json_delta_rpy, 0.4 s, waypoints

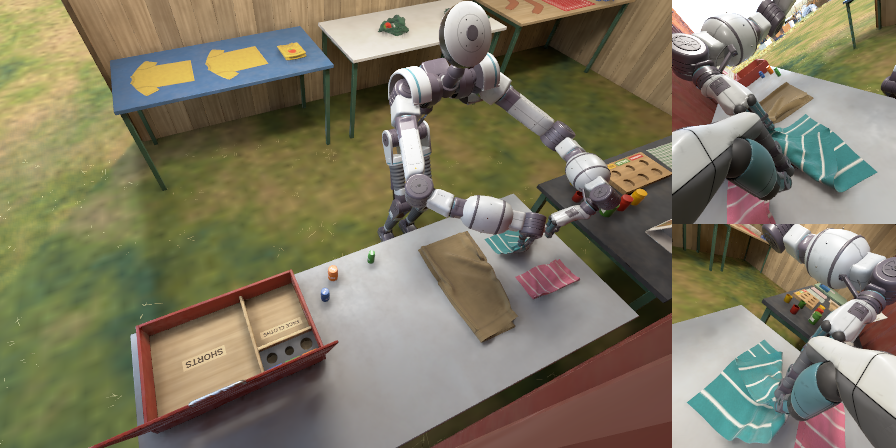R 783 38 110, -1 0 -100, -17 99 0, 0, tips 21 49 154, 29 65 155, 6 63 154. L 789 186 113, -1 -3 -100, 14 99 -3, 0, tips 19 -48 153, 30 -61 154, 6 -64 154. Base. Camera 1280 -1078 1369, -57 25 -78, 39 92 0

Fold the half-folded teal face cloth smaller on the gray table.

{"right": {"position": {"x": -2.3, "y": -0.2, "z": -2.1}, "rotation": {"roll": -0.1, "pitch": -0.3, "yaw": -0.1}, "thumb": {"thumb_x": 2.0, "thumb_y": 20.9, "thumb_z": -8.0}, "index": {"index_x": -0.7, "index_y": -14.2, "index_z": -5.0}, "middle": {"middle_x": -0.2, "middle_y": -3.5, "middle_z": -1.9}}, "left": {"position": {"x": -2.2, "y": 0.2, "z": -2.8}, "rotation": {"roll": 0.2, "pitch": -0.2, "yaw": 0.1}, "thumb": {"thumb_x": 1.3, "thumb_y": -3.0, "thumb_z": -0.8}, "index": {"index_x": 1.0, "index_y": -3.4, "index_z": 0.0}, "middle": {"middle_x": 0.0, "middle_y": 0.1, "middle_z": 0.0}}, "base": {"forward": -0.1, "left": 0.0, "turn_left": 0.0}}
